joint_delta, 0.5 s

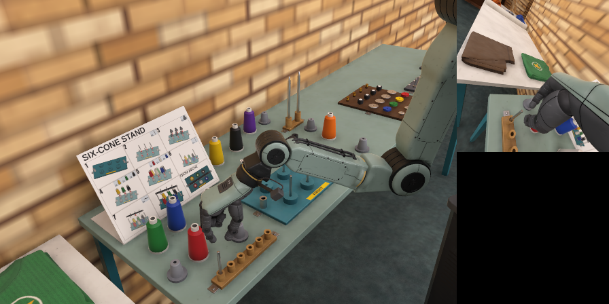R joints -73 6 108 3 -73 -4, 208 532 974, 2 7 -100, 22 97 8, 8, tips 20 37 149, 21 76 151, 8 52 90, -13 48 79. Torso joints 774. Base. Camera -505 753 1667, 80 -29 -52, -38 -92 -7

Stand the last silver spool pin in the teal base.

R486495411494599511499t500500500i500500500m500500499r500500500
